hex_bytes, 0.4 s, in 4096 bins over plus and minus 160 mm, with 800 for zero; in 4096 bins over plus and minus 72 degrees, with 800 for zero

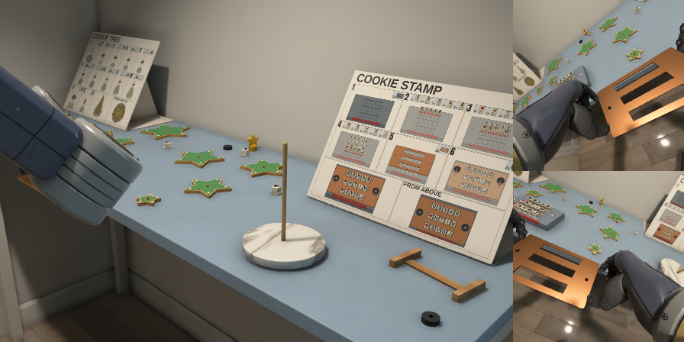R -318 398 961, -23 94 24, 71 0 70, 32, tips 15 14 125, 15 79 126, 6 43 74, -10 40 66, -22 39 60. L -462 397 1107, 6 100 -7, -71 -1 -70, 32, tips 15 -14 124, 15 -79 125, 6 -44 74, -10 -40 66, -22 -39 60. Base. Camera 473, 0 34 94, 100 0 0

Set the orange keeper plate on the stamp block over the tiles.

7FC7FC7FC800800800ACD8008008008067FE7F18008008008008008008008008008018047FE800800800AC1800800800800800800800800800800800800800800800803BC17FE
